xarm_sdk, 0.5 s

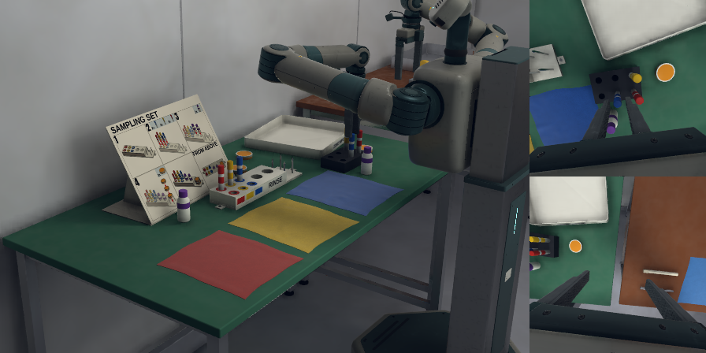R 420 -430 258, 0 0 -100, 0 -100 0, 128. L 422 -67 123, -1 0 -100, 0 -100 0, 36. Base. Camera -820 2006 899, 57 -73 -36, -79 -62 1
right.set_servo_cartesian([419.6, -430.0, 258.5, -180.0, -0.1, 0.1])
right.set_gripper_position(850)
left.set_servo_cartesian([421.7, -66.6, 122.8, -179.8, 0.3, -0.1])
left.set_gripper_position(236)
base.move(0.0, 0.0, 0.0)

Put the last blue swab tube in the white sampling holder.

right.set_servo_cartesian([419.5, -430.3, 258.3, -179.9, -0.1, 0.1])
left.set_servo_cartesian([421.5, -66.1, 91.4, -179.9, 0.2, -0.1])
